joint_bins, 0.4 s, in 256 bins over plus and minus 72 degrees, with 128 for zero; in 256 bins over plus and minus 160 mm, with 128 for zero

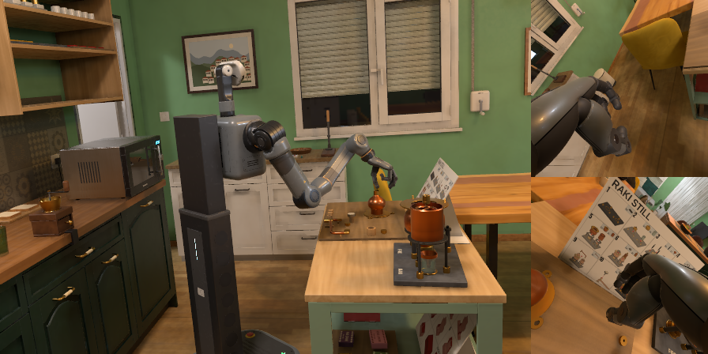R joints 18 13 2 103 -17 -98 48, 569 -381 967, 0 -1 -100, 61 -79 0, 37, tips 17 20 123, 26 73 125, 6 73 125, -13 40 67. L joints 10 38 10 126 39 -97 13, 521 352 1056, 0 0 -100, -100 9 0, 17, tips 17 -23 108, 26 -69 109, 6 -44 75, -13 -40 67. Torso joints 699. Base. Camera -1165 -1654 1464, 63 75 -20, 75 -65 -8

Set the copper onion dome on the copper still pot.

142 127 112 104 130 133 145 97 128 128 128 128 128 128 128 128 128 128 128 128 128 128 128 128 128 128 128 45 128 128 128 128 128 128 128 128 128 128 128 128 128 128 128 128
